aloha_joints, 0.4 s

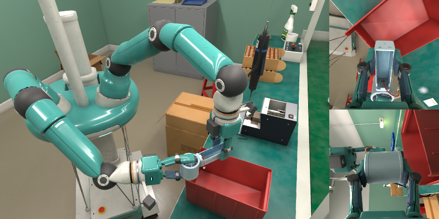R joints -24 81 61 106 52 -54, 603 299 202, 20 98 -1, -1 -1 -100, 52. L joints 15 45 53 -20 78 -94, 590 401 213, 0 0 -100, 99 14 -1, 29. Torso joints 531. Camera 950 140 696, -76 22 -61, 31 95 -5
[0.261, 0.785, 0.923, -0.345, 1.357, -1.633, 0.30, -0.417, 1.407, 1.061, 1.853, 0.904, -0.946, 0.54, 0.531]

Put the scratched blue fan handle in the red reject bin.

[0.278, 0.790, 0.902, -0.344, 1.367, -1.655, 0.00, -0.394, 1.383, 1.101, 1.847, 0.923, -0.962, 0.45, 0.531]
